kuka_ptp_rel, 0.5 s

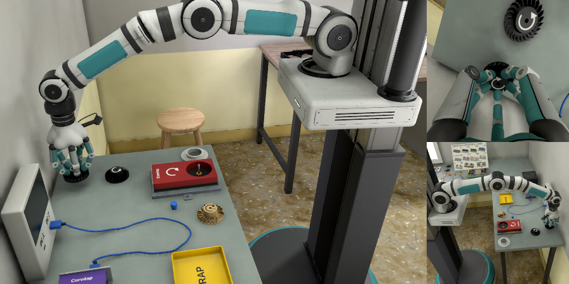R joints -6 74 44 0 61 -72, 783 76 64, 0 0 -100, 20 98 0, 28, tips 0 -21 146, 22 -7 146, 13 19 146, -13 18 146, -21 -6 147. Torso joints 753. Base. Camera 448 994 686, -6 -85 -52, -100 7 0

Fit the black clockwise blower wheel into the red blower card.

PTP_REL {A1 -0.70, A2 -19.27, A3 29.79, A4 0.01, A5 -10.51, A6 0.68}
GRIP(13.7)
